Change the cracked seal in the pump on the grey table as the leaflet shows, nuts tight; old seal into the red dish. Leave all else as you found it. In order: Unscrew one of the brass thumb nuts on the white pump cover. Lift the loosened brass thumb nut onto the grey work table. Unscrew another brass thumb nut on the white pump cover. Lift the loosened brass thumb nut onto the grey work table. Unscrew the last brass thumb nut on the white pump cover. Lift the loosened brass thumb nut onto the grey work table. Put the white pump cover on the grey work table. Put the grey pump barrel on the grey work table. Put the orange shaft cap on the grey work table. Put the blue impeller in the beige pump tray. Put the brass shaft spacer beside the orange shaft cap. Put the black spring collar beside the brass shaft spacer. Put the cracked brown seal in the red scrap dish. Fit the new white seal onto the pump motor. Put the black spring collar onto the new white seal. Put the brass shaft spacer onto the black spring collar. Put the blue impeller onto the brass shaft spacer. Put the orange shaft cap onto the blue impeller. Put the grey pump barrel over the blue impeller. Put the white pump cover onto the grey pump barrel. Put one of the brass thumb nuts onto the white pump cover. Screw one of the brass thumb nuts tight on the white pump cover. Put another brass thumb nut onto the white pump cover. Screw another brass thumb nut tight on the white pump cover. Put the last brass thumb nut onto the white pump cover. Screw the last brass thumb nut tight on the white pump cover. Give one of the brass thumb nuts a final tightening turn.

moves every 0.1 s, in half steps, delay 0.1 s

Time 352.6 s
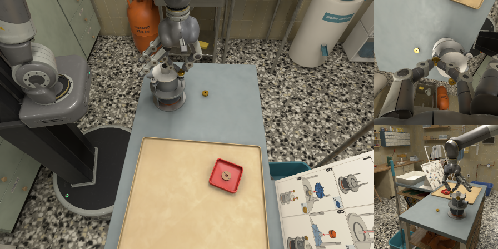C558 R491630387500600500401500486006t500484676i530625657m500514678r470625657e397532390

R500488500500420500500m500501500
R500496500500408500500m500496498
R500500500502404499500m500495498
R500500500502404499500m500496498
R499500498500406500500
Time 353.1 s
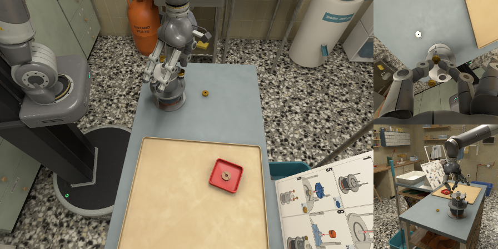C558 R491628387500600500444500417008t500484676i530625657m500515679r470625657e396532389

R500500500500406500500
R500500500500404500500
R500500500500404500500
R500500500500404500500
R500500500500404500500
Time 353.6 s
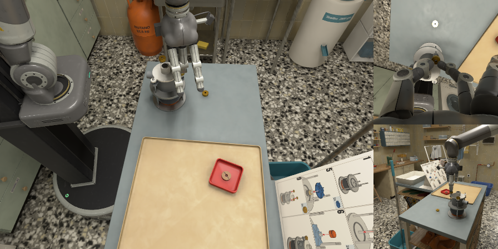C558 R491628387500600500533500406007t500484676i530625657m500514678r470625657e396532388

R500500500500404500500
R500500500500406500500
R500500500500406500500
R498500501500404500500
R500500500500404500500
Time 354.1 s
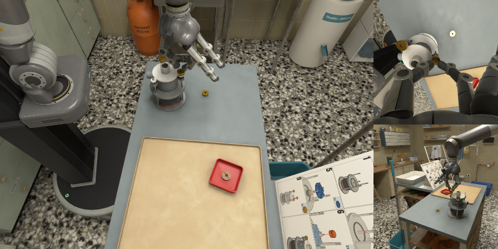C558 R491628387500600500598500480007t500484676i530625657m500514678r470625657e396532387

R500500500500406500500
R500500500500404500500
R499500498500404500500
R500500500500406500500
R500500500500404500500
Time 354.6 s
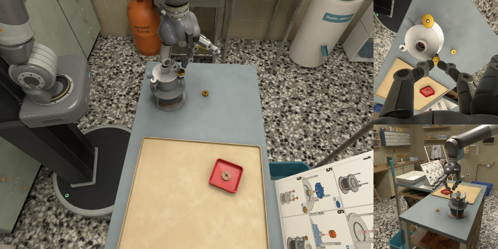C558 R491628387500600500574500567007t500484676i530625657m500514678r470625657e396532387

R500502500500404500500
R500504500498406501500
R500506500498406501500
R500510500500404500500
R501512498500412500500
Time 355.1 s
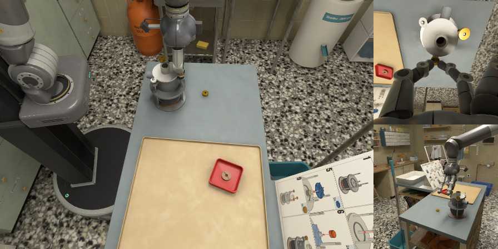C558 R491630387500600500490500599007t500484676i530625657m500514678r470625657e396532386

R502510499500478500500
R500508500500554500500
R499508498500590500500m500501501
R501506498500596500500
R501506498500596500500m500502502
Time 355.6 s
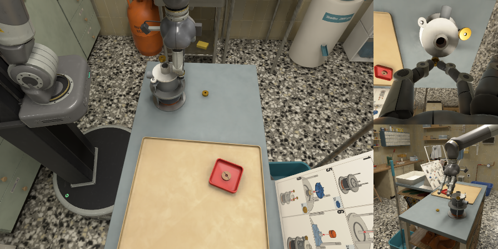C558 R491631387500600500527500596005t500484676i530625657m500512677r470625657e397532386

R499506498500596500500
R499506498499596502500m500502503
R499508498499596502500m500503503
R501508498500596500500
R499508496500594500500
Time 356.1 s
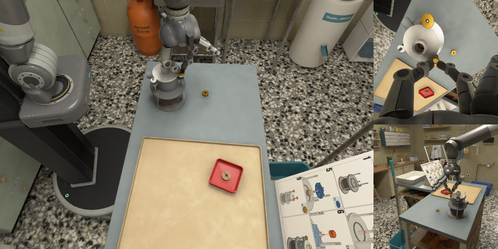C558 R491630387500600500589500546005t500484676i530625657m500512677r470625657e397532387

R499508496501596502500m500504502
R499508498501596502500m500504502
R498508499499598502500
R498508499499600502500m500505502
R498510499500600500500
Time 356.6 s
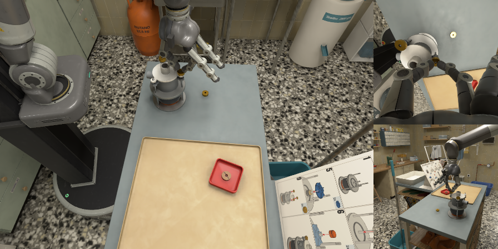C558 R491630387500600500590500457006t500484676i530625657m500513678r470625657e397532387

R498510499500598500500
R498508499501600502500
R498508499501600502500
R498508499501600502500
R498508501501600502500m500505503
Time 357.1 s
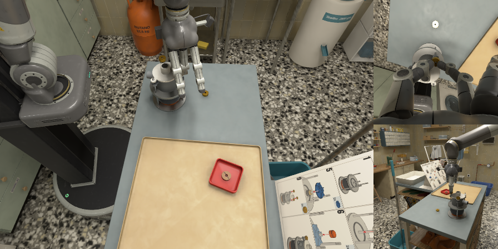C558 R492630387501600500508499400006t500484676i530625657m500513678r470625657e397532388

R498508501501600502500
R496508501502598499500
R498508501502600499500
R499508502501600502500
R499510502501600502500m500506503
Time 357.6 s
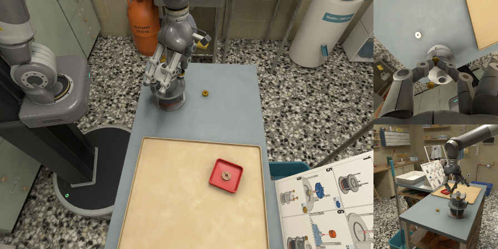C558 R491630387501600500430500428006t500484676i530625657m500513678r470625657e397532389

R499510502500600500500e501500512
R499510502500592500500
R499510504500556500500
R499510502502520499500
Rm500506503
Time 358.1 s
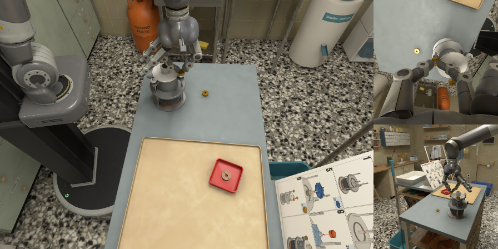C558 R491630387501600500400501492006t500484676i530625657m500513678r470625657e397532391

R501510502501502502500
Rm500507503
hold
R499508502t500496500m500511503
R499500504t500488500m500521502
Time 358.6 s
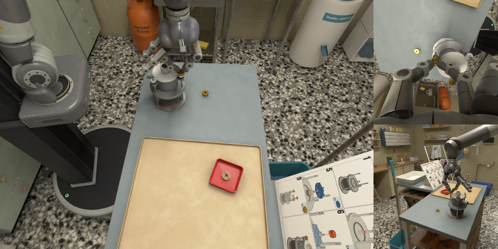C558 R491630387500600500400500492006t500484676i530625657m500513678r470625657e397532391

R499490502500494500500t500486500m500527501
R500490500499462498500m500517500
R501496498500426500500m500501499
R501500498500410500500t500497500m500494499
R500500500500406500500m500493499
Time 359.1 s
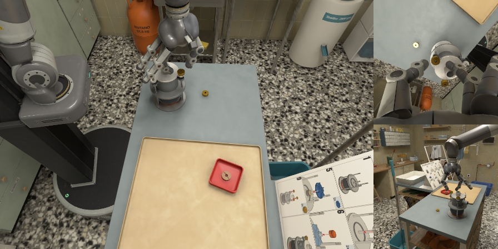C558 R491629387500600500411500455040t500470676i530625657m500534679r470625657e397532390

R498500501500408500500
R501500502500408500500
R500500500500408500500
R500500500501408502500
R499502498501406502500
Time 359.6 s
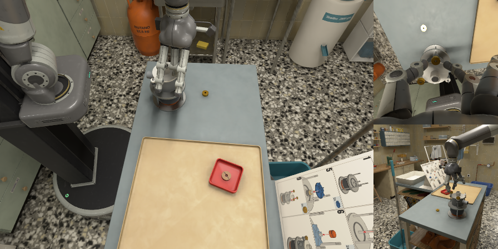C558 R491629387500600500490500401036t500470676i530625657m500529678r470625657e397532389

R500504500500404500500
R498510501502430499500
R500514500500470500500
R502516499
R500516500
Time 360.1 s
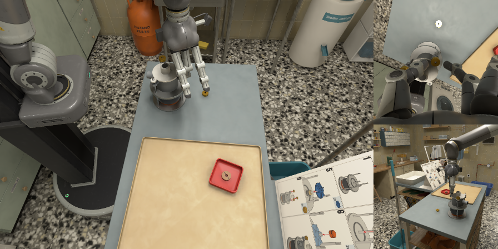C558 R491632387500600500540500408036t500470676i530625657m500529678r470625657e397532389

R498510501
R500506500
hold
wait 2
Rt500505500m500494500
hold
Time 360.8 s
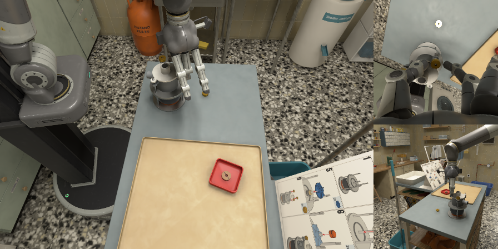C558 R491634387500600500540500408036t500470676i530625657m500529678r470625657e398532389

Rt500505500m500494500
Rt500505500m500494500
Rt500505500m500494500
Rt500505500m500499500
Rt500503499i500499501m500494498r500499501
Rt500508497i500496503m500486495r500495504
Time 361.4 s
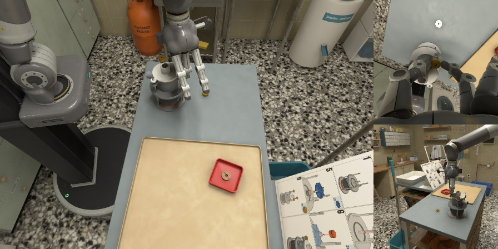C558 R491633387500600500540500408023t500476677i530625657m500522679r470625657e398532389

Rt500512495i500492507m500479491r500493506
Ri500492506r500493506
R500500500500510500500t500513495i500492506m500479492r500492506
R499500498500546500500i500492506r500492506
R498500499500580500500i500492505r500492506
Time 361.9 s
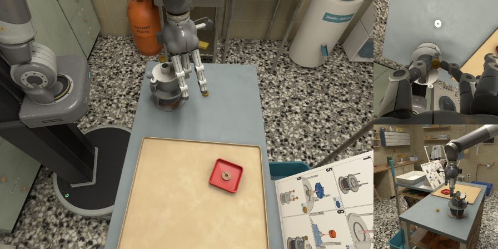C558 R491634387500600500524500403020t500477676i530614666m500520678r470614666e398532389

R498500501500594500500i500492505r500492505
R498500501500596500500i500492505r500492505
R498500501500596500500i500492505
R498500501500586500500i500492505r500494503
R500500500500550500500
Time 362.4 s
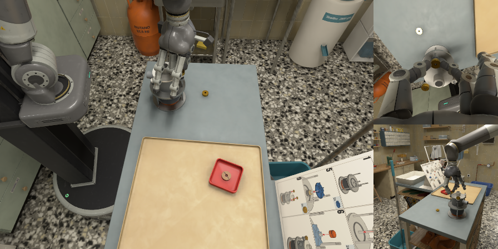C558 R491634387500600500440500420020t500477676i530601674m500520678r470604672e398532390

Ri500497501r500495502
Rr500495502
Rr500495502
Rt500509497i500499500m500486495r500497501
Rt500503499i500500501m500496499r500501500
Rt500499500m500501500r500503499
Rt500498500m500502500
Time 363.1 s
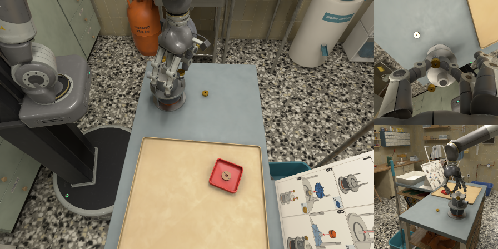C558 R491634387500600500435500424021t500477676i530599675m500521678r470597675e398532390

Rt500496500i500499500m500503500
Rt500495500i500501499m500505500r500502499
Rt500493500i500511493m500507500r500514492
Rt500496500i500516491m500505500r500516490
Ri500516490r500516489
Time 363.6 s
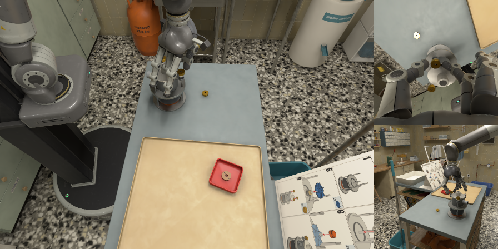C558 R491634387500600500435500424035t500470676i530607671m500528678r470609669e398532390

Ri500514490r500514490
R500496500i500510492r500510492
R500482500i500509492r500507494
R500464500
R504444501500492500500
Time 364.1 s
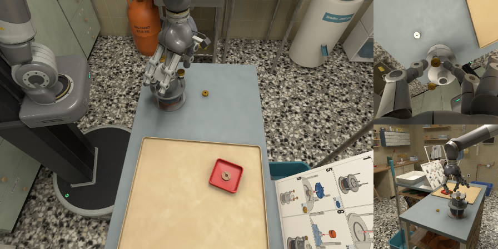C558 R491631387500600500435500424036t500469676i530622659m500529678r470623658e397532390

R516440506500478500500
R548468518500452500500
R578506526500426500500
R583538529501410502500
R568554523500406500500
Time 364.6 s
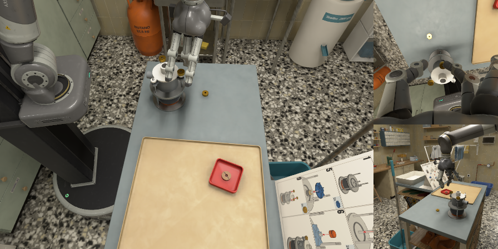C558 R503624391500600500474500403036t500469676i530624657m500529678r470624657e404534392

R545568514501406498500
R527582509501406498500
R516592506501410498500
R509594504499418498500
R502586501499434498500
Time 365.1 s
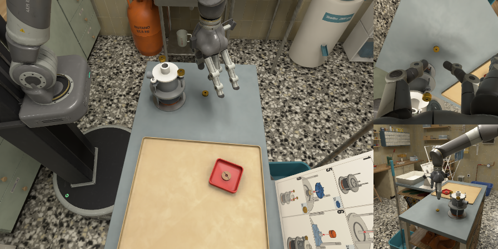C558 R513648395499600499565500424036t500469676i530624657m500529678r470624657e422542393

R501574502501454498500
R500560500501476498500
R500546500
R500528500
R499514498
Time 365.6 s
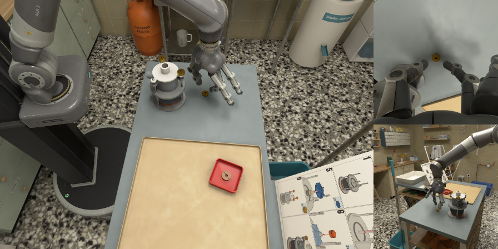C558 R514662395500600500580500440036t500469676i530624657m500529678r470624657e427545393

R498508499
hold
hold
hold
hold
R502512499
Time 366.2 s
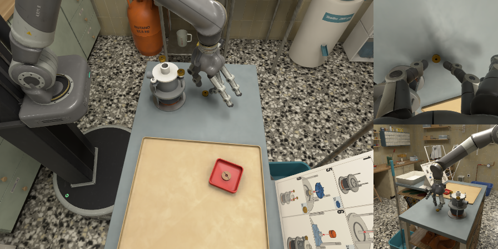C558 R513663395500600500580500440036t500469676i530624657m500529678r470624657e427545393

R504524499
R504530499
R502528499
R500520500500500500500
R500510500
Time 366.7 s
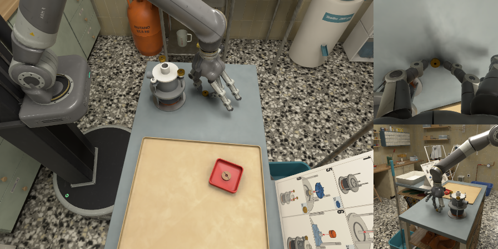C558 R514670395500600500580500440036t500469676i530624657m500529678r470624657e430547393

R499504498
R499502498
R500502500
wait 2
Rt500505500m500494500
hold
Rt500505500
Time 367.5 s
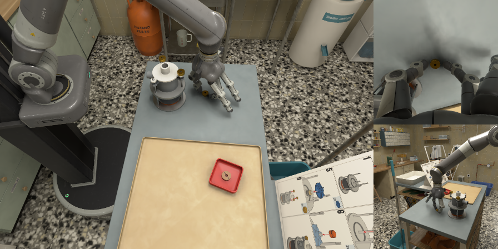C558 R514671394500600500580500440035t500470676i530624657m500528678r470624657e431548393

Rt500505500m500494500
Rt500505500m500495500
Rt500505500m500494500
Rt500502499m500496498
Rt500505498i500496504m500490496r500496504
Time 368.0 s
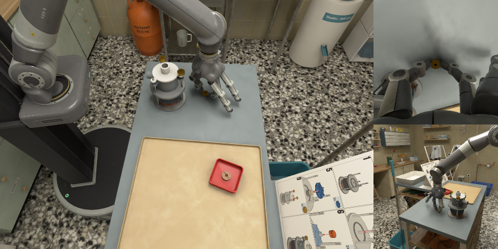C558 R514671395500600500580500440022t500476676i530624657m500521679r470624657e431548393

Rt500509496i500493506m500484493r500493506
Rt500510496i500493506m500484494r500493506
R500492500t500511496i500492506m500484494r500492506
R500474500t500510497i500492506r500492506
R500452500i500492506r500492506
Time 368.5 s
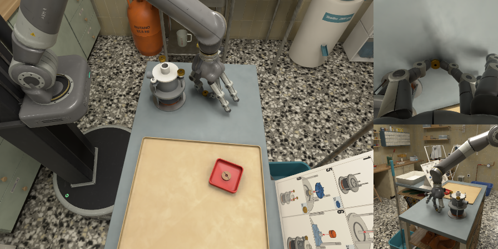C558 R514671395500600500580500440020t500477675i530617663m500520678r470617663e431548393

R498432499500496500500i500492505r500492505
R496410499500494500500i500492505r500492505
R491392498501492502500i500492505r500492505
R486384495499488502500i500492505r500492505
R479382493498486501500i500493503r500493504
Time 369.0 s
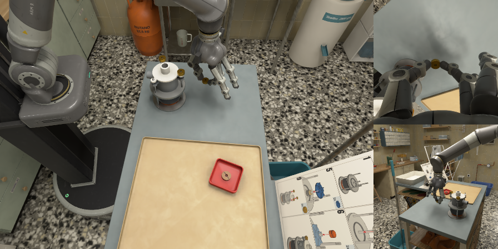C558 R513649394501600500582500443020t500477675i530605671m500520678r470605671e422542392

R466384491500486500500
R451388487501486502500
R432408479499486502500i500496501r500498500
R410438473499486502500
R395466471501488504500r500498501
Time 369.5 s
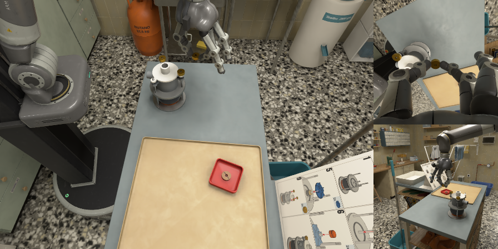C558 R499618390501600500590499456020t500477675i530596675m500520678r470597675e397532387

R394488469501490504500r500498501
R403506471499490502500
R416514475499492502500
R435520483
R457528487
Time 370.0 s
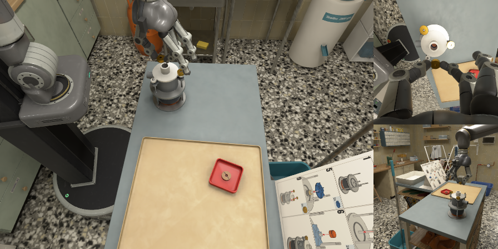C558 R473617382501600500593499464020t500477675i530594676m500520678r470595676e374529383

R478530494
R491520498
R498512501
hold
R500502500
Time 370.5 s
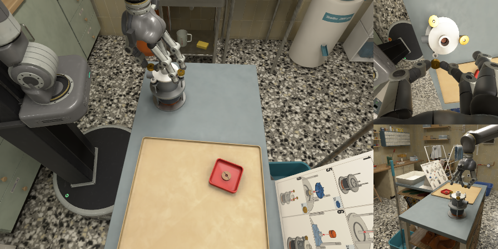C558 R468622381500600500593500464020t500477675i530594676m500520678r470595676e373529383

hold
hold
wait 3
R500514500
R500528500
R500532500
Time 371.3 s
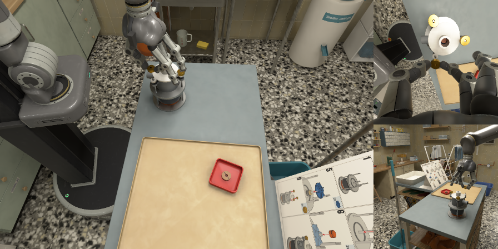C558 R468626381500600500593500464020t500477675i530594676m500520678r470595676e374529383

R500528500
R500522500
R500514500
R500510500
R500510500
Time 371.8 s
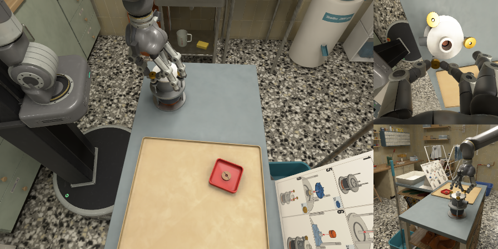C558 R469631381500600500593500464020t500477675i530594676m500520678r470595676e375529383

R500510500
R499508498500506500500
R499504498500540500500
R500502500500578500500
R500500500500594500500
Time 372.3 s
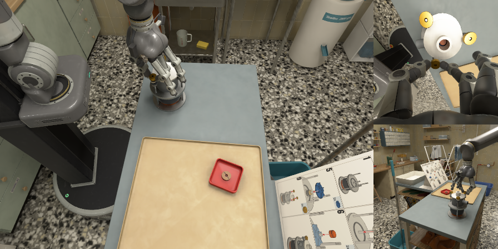C558 R468633381500600500578500437020t500477676i530594676m500520678r470595676e376529383

R499500498500596500500
R499500498500596500500
R500500500500588500500
R500500500500554500500
hold
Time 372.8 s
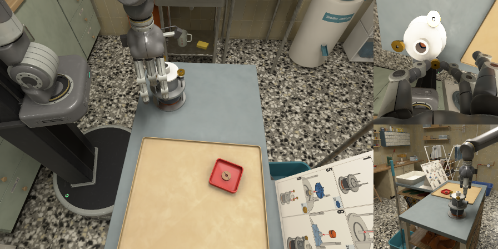C558 R468633381500600500512500401020t500477676i530594676m500520678r470595676e376529384

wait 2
Rt500505499m500492498
Rt500501500m500499500
Rt500498500m500501500
R500502500t500497500m500503500
Rt500496500m500503500
Ri500502499m500503500r500502499
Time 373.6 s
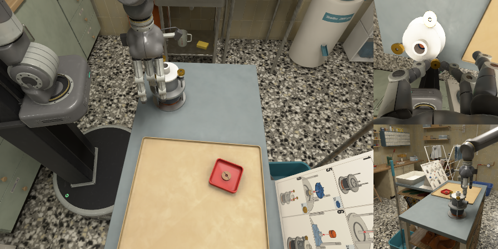C558 R468633381500600500509500400025t500474676i530594676m500522678r470595676e376529384

Rt500499500i500511495m500503500r500511494
Ri500519490r500517491
R500494500i500517490r500517490
R500486500t500499500i500518488r500516489
R500480500i500513490r500513490
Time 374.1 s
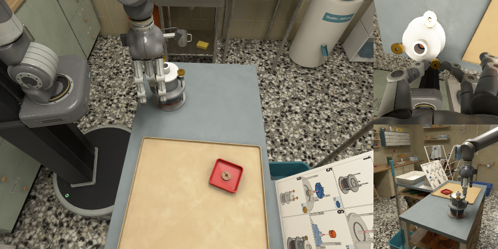C558 R468632381500600500509500400030t500472676i530612667m500525678r470612667e376529384

R498476501i500510493r500510492
R498480501i500505496r500506495
R500490500
hold
Rr500501499
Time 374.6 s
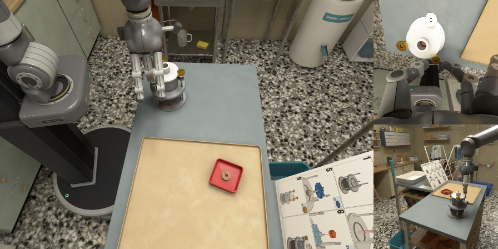C558 R468628381500600500509500400031t500471676i530624657m500526678r470624658e374529384

hold
R500500500500480500500t500509500m500491500
R500500500500440500500t500504499m500494499
R500500500500414500500t500502500m500498500
R500500500500408500500t500505500m500495500
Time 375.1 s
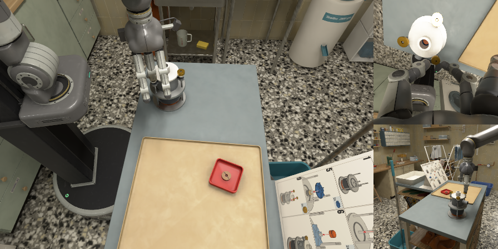C558 R468628381500600500539500408021t500476676i530624657m500520678r470624657e374529383

R500502500500408500500
R500502500500408500500
R500500500500408500500t500505500m500496500
R500500500500408500500t500511496i500498501m500484493r500498502
R500500500500408500500t500501500i500500499m500499500r500501500
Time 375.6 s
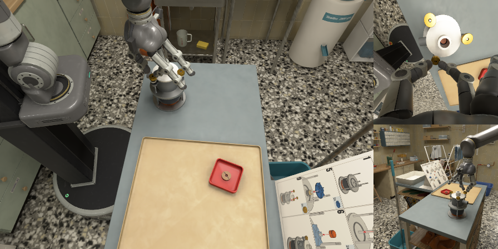C558 R468628381500600500594500465012t500481676i530624657m500516678r470624657e374529383

R499500498500408500500t500508497i500499501m500489496r500499501
R499500498500408500500t500498501i500502498m500506503r500501499
R500500500500408500500t500499501
R500500500500408500500i500501499
R500500500500408500500
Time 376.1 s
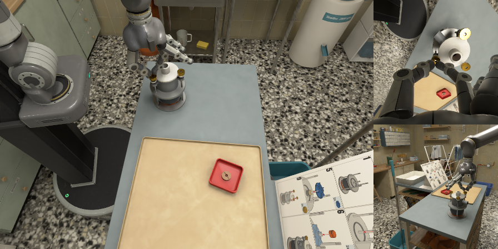C558 R468628381500600500580500560003t500485675i530624657m500512677r470622659e374529382

R500500500500408500500
R500500500500408500500
R500500500498408501500
R500502500498408501500
R500506500500406500500
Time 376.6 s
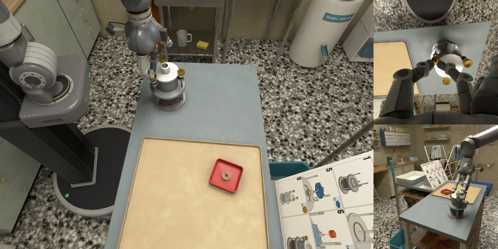C558 R468628381500600500503500600005t500484676i530625656m500513678r470622659e374529382

R500512500500410500500
R502512499500470500500
R501508498500548500500
R501508498500586500500m500502501
R501508498500596500500
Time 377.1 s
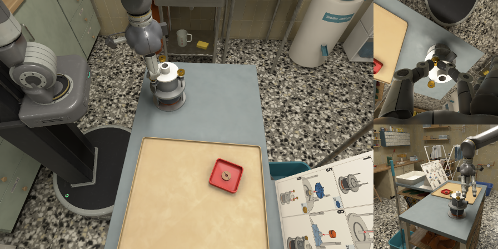C558 R468630381500600500473500596005t500484676i530625656m500513677r470622659e374529382

R502508499498596501500m500502502
R499506498498596501500
R499506498500596500500
R499508498500596500500
R499508498500596500500m500503503
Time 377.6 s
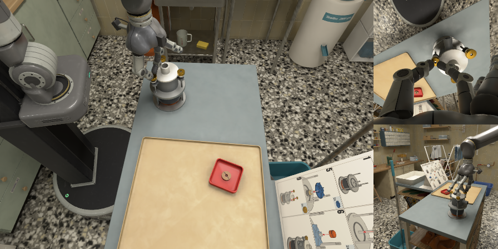C558 R468630381500600500559500580005t500484676i530625656m500512677r470622659e374529382

R499508498501596502500
R499508498501596502500m500504503
R499508498501594502500
R498508499498594501500m500505503
R498508499498596501500m500506503
